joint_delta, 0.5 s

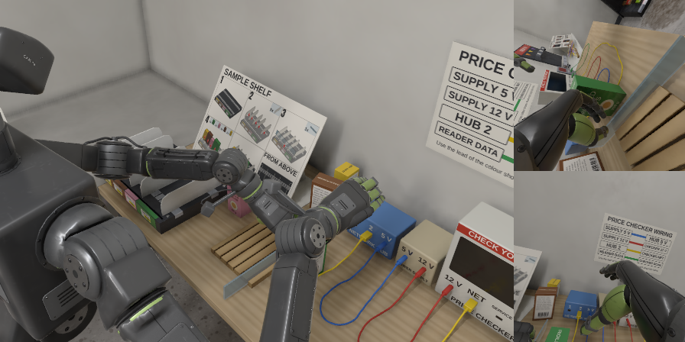R joints -13 61 23 130 -146 47 -119, 482 -371 262, 64 26 -73, 76 -35 54, 96, tips 15 -12 123, 21 106 124, 4 106 125, -13 107 122, -28 104 102. L joints 59 -8 -70 70 54 -56 -42, 479 -233 83, 44 -9 -89, 21 98 0, 12, tips 15 -33 124, 23 -61 125, 6 -60 125, -10 -40 65, -21 -40 59. Torso joints 472. Base. Camera -190 -676 887, 63 49 -61, 62 -79 0

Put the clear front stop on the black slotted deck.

R499499501499501499499500t500500500r500500500 L503501492494509515500501t500500500i500499500m500500500r500500500l500500500 B500500500
